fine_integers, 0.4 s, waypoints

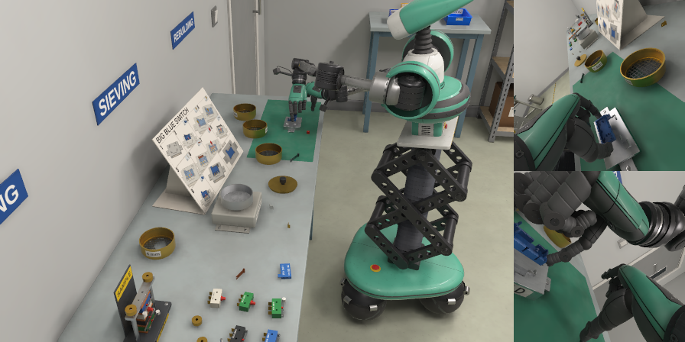R 542 -108 57, 53 -39 -75, 82 1 58, 72, tips 15 -12 123, 15 106 124, 6 44 75, -10 40 67, -21 39 60. L 530 41 48, -1 1 -100, 26 -97 -1, 33, tips 15 -11 124, 16 -74 126, 6 -45 63, -10 -43 56, -22 -42 51. Base. Camera -141 1778 953, 37 -76 -54, -90 -43 -2
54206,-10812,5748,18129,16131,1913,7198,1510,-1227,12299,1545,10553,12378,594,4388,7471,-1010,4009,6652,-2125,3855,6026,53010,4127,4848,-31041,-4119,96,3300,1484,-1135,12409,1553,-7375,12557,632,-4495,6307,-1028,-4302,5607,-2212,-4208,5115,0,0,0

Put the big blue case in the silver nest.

54207,-10850,5759,18140,16134,1916,7161,1492,-1200,12307,1567,10563,12422,582,4318,7530,-1015,4022,6631,-2101,3842,6051,53344,3868,3870,-30944,-3985,150,1789,1490,-2042,12362,1637,-6475,12422,633,-4500,6304,-1058,-4247,5560,-2176,-4210,5121,2,0,-1
